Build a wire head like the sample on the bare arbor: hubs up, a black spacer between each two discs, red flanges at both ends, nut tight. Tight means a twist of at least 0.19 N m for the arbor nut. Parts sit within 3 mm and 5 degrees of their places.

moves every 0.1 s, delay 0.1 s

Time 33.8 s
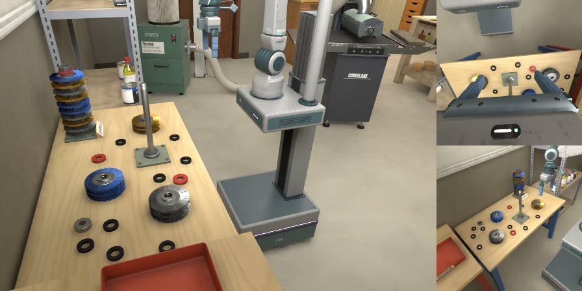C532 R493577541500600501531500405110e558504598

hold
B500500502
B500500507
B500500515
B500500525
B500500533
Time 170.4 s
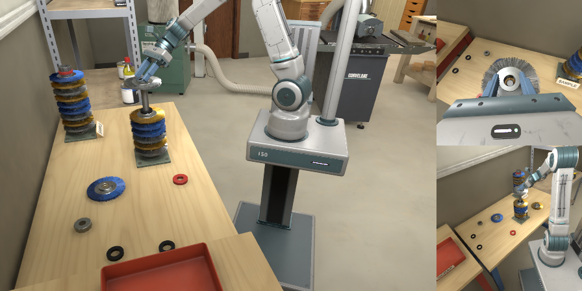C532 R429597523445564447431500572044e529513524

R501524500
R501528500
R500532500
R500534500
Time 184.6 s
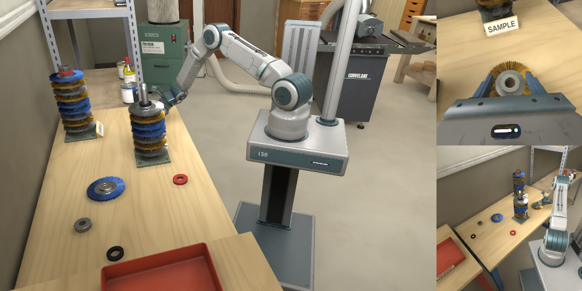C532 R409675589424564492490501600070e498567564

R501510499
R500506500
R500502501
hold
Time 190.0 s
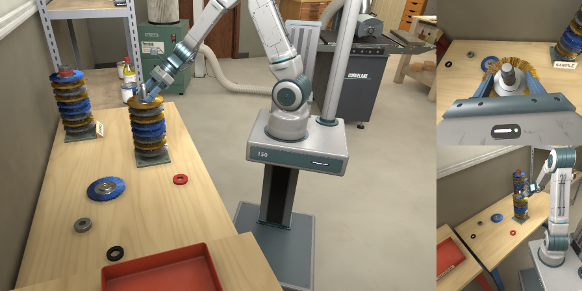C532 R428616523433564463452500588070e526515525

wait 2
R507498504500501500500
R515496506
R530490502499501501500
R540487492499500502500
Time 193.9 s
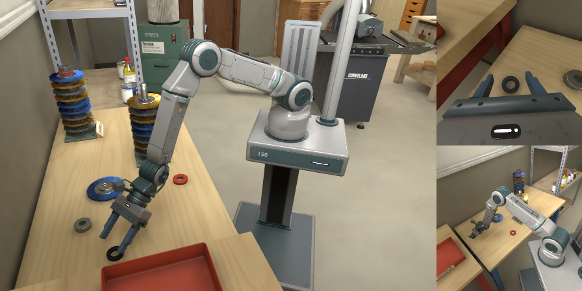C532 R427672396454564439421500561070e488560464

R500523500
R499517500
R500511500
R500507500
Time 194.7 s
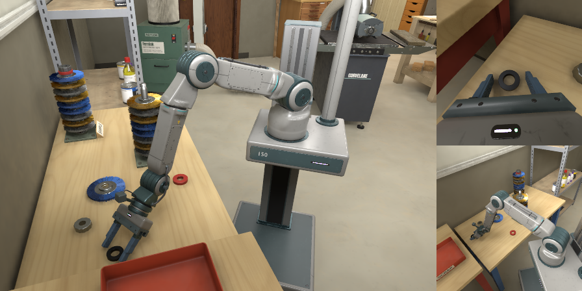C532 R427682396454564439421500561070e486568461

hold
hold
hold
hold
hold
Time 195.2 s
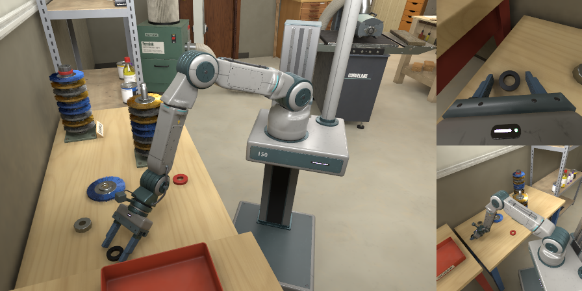C532 R427682396454564439421500561070e486568461

hold
hold
R501498504500500500490
R501494509500500500490
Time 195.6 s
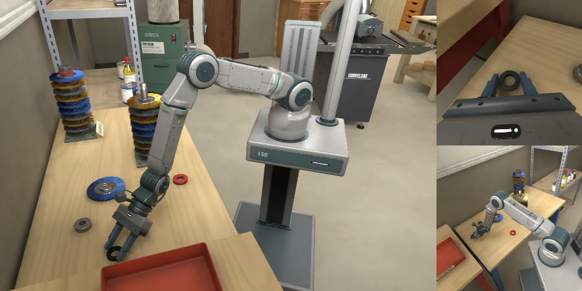C532 R427682396454564439421500561047e486568461

R501486520499500500490
R502477532e498476528
R502470542499500501500e499469536
R502467546
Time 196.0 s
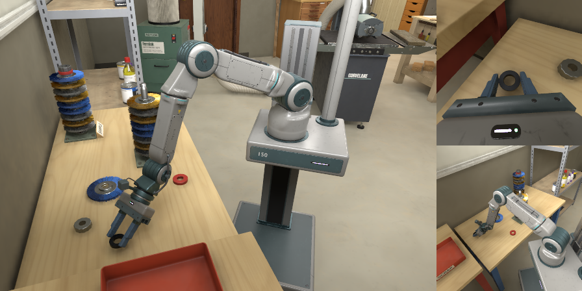C532 R428677403453564439421501561047e485562467

R502466546
R502466546
R501465547499500500500
R501465547
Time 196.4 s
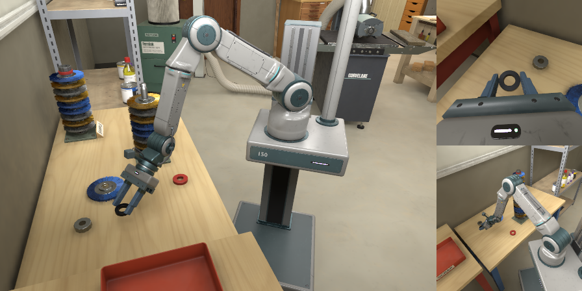C532 R429662424453563439421500561047e488548482

R501465547
R501464546500501500500e519472541
R501464546e522473539
R500464545500502500500e526474536
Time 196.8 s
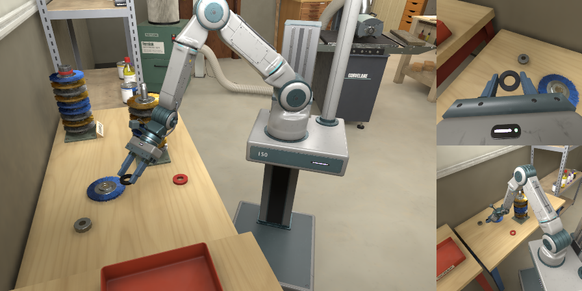C532 R429649440452563438421501561047e494536498

R501464545500502500500e528475532
R500463545500503500500
R500462545500503500500
R500462544500503500500
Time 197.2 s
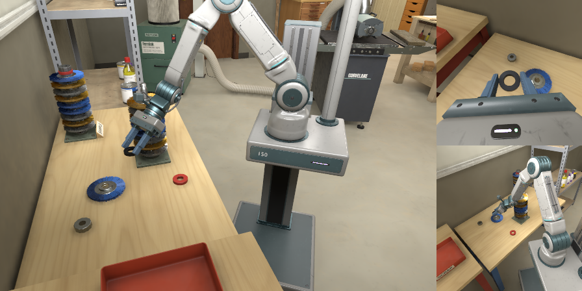C532 R430633461450563440423500564047e505526511

R500463544500503500500
R500463545500503500500
R500462545500503500500
R499462545500504500500
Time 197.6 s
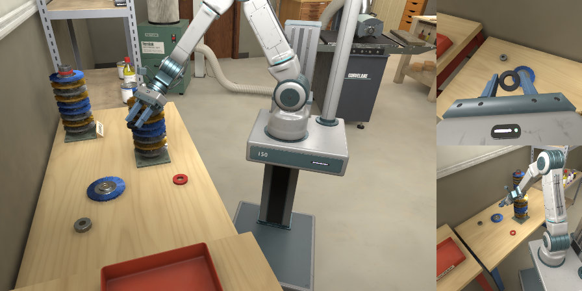C532 R430618478448563443426500568047e518517516

R499463544500504500500
R498463545500503500500
R499465547500503500500
R499469549500503500500
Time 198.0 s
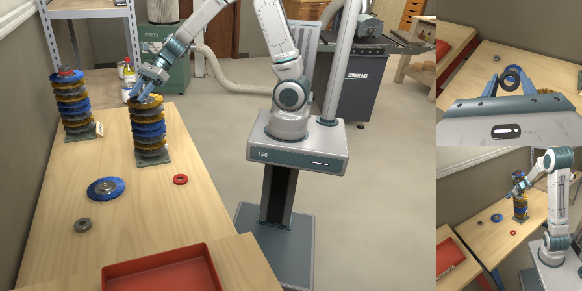C532 R429603497445563445430500571047e529512517

R499477550501503500500
R499487552501503499500
R500496545
R500503532500502499500e496504514
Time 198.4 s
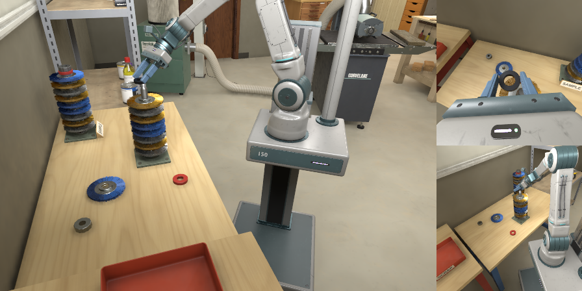C532 R429595517443564448433500574047e532511519

R500505517e498503510
hold
R500500501
hold
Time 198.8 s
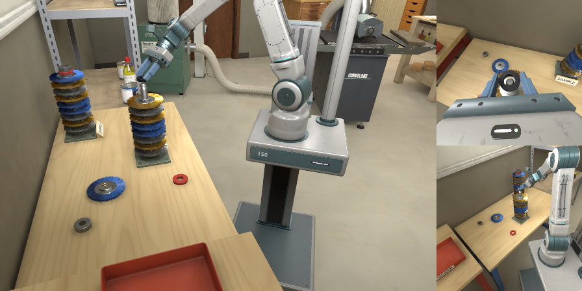C532 R429596524443564449434501575047e531513523

hold
R500503499
R499507498
R499512499
R499515500
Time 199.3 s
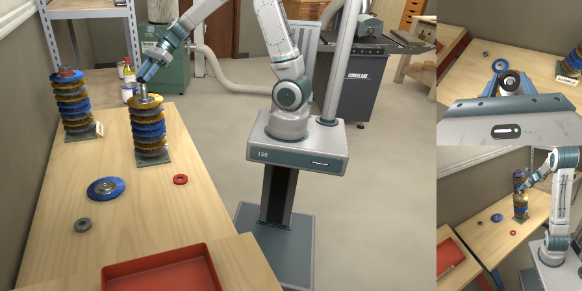C532 R429597523443564449434501575047e530513523

R500519500
R500521500
R501524500
R500524500
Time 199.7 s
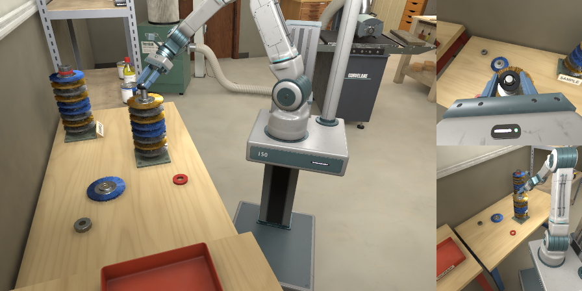C532 R429605523443564449433501575047e527515525

R500520500
R500514500500500500523
R500507500
hold
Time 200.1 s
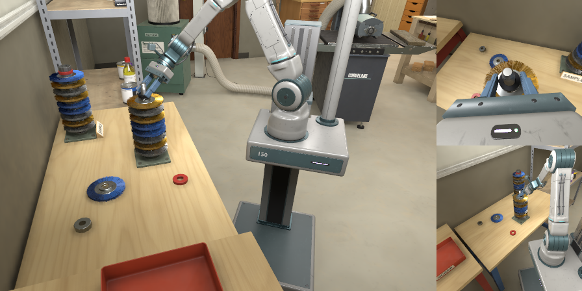C532 R429613523443564449433501575062e523517528

hold
hold
hold
R496494498500501500500
R492487493500502500500
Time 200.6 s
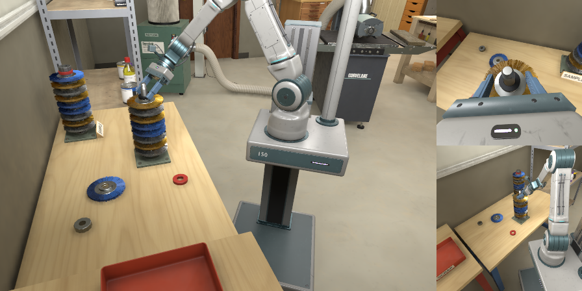C532 R429613523443564449434501575070e523518528

R484475484500504501500
R478469474500506501500
R474472463500507501500
R475484455499507501500
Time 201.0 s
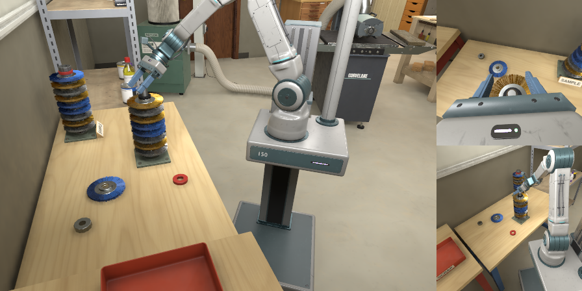C532 R423605517440564452437500578070e525515523

R479502450499507501500
R485518450499506501500e488505493
R488531452500504501500
R489538457500503500500
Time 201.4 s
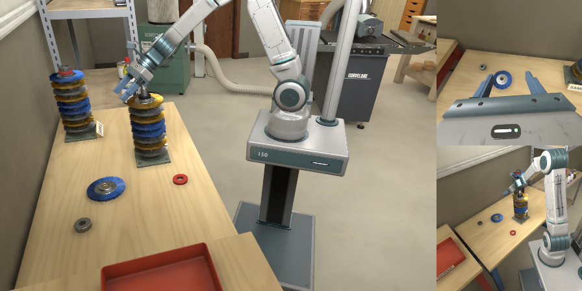C532 R414604498435563457445500583070e523515517

R488543460501503499500
R486545464501503498500
R485547468501503498500
R484550472501502498500
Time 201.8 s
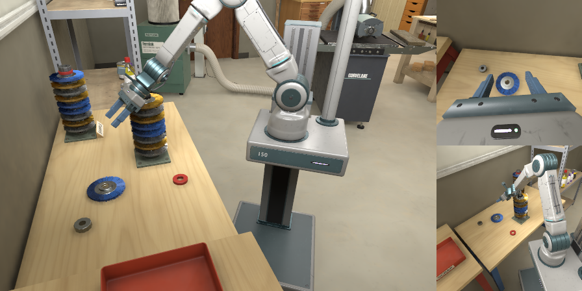C532 R409623481434564461449500586070e510522515

R485552476501503499500
R486553480501503499500
R487555484500503500500
R487555487500503501500
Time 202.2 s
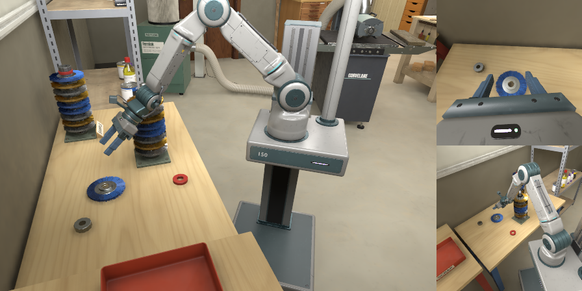C532 R403644471434566464452501588070e496534503

R489555491500503501500
R490551494500502501500e475541482
R492539499499501502500
R494525501
